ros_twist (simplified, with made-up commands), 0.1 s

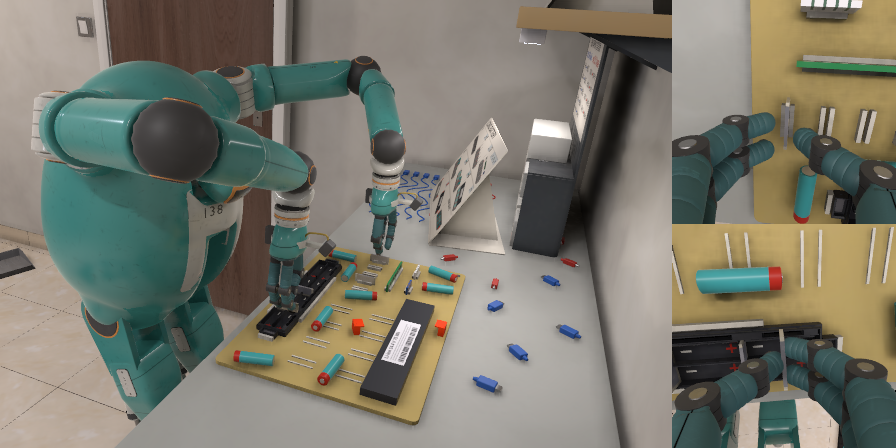R 336 -106 59, 1 -7 -100, 0 -100 7, 0, tips 0 -8 145, 12 7 146, -12 7 146. L 421 214 53, 1 8 -100, -1 -100 -8, 13, tips 0 16 145, 12 -15 146, -12 -15 146. Base. Camera 680 -846 550, -31 87 -38, 93 35 6

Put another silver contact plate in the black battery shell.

right_twist: {linear: {x: -0.044, y: -0.083, z: -0.042}, angular: {x: 0.00, y: 0.00, z: 0.00}}
right_gripper: {position: 0.000}
right_thumb: {thumb_x: 0.000, thumb_y: 0.000, thumb_z: 0.000}
right_index: {index_x: 0.000, index_y: 0.000, index_z: 0.000}
right_middle: {middle_x: 0.000, middle_y: 0.000, middle_z: 0.000}
left_twist: {linear: {x: 0.000, y: 0.000, z: 0.000}, angular: {x: 0.00, y: 0.00, z: 0.00}}
left_gripper: {position: 0.013}
left_thumb: {thumb_x: 0.000, thumb_y: 0.000, thumb_z: 0.000}
left_index: {index_x: 0.000, index_y: 0.000, index_z: 0.000}
left_middle: {middle_x: 0.000, middle_y: 0.000, middle_z: 0.000}
cmd_vel: {linear: {x: 0.000, y: 0.000}, angular: {z: 0.00}}
